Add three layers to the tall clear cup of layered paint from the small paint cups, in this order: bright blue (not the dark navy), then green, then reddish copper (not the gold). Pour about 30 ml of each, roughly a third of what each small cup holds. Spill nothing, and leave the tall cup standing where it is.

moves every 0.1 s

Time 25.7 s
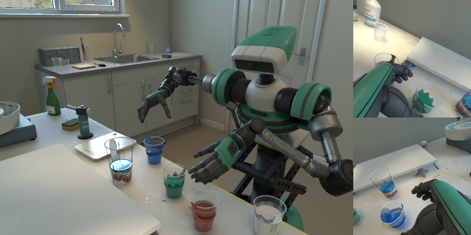C520 R481594508514564424402500481092t515493624i521601625m504600625r487601621l473599605e513580632 L517605429417554514517500599089t515505624i521401625m504401625r488401622l472401605e634622437

L499501500
hold
hold
hold
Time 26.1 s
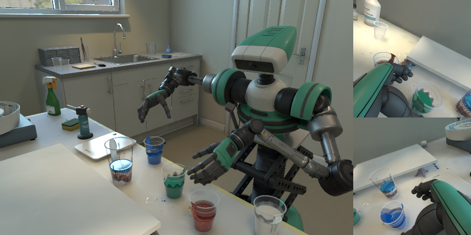C520 R481594508514564424402500481092t515493624i521601625m504600625r487601621l473599605e513580632 L516605429417554514517500599089t515505624i521401625m504401625r488401622l472401605e634622437

hold
L501499500
R500499501500500501500
L500499500
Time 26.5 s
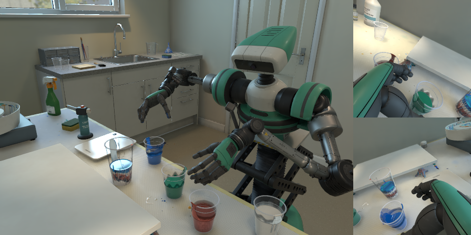C520 R481594508514564424402500481092t515493624i521601625m504600625r487601621l473599605e513580632 L516605429417554514517500599089t515505624i521401625m504401625r488401622l472401605e634622437

hold
hold
L498502500
L494506499
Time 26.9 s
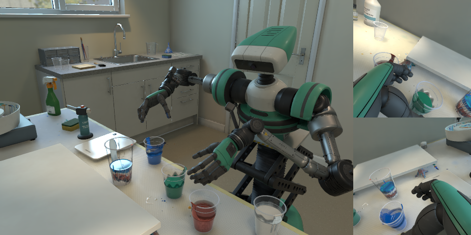C520 R481594508514564424402499481092t515493624i521601625m504600625r487601621l473599605e513580632 L516605429417554514517500599089t515505624i521401625m504401625r488401622l472401605e634622437

L488511499
L484514500e490503503
L480515501
L478516501t500496500i500503500m500503500r500503500l500499500
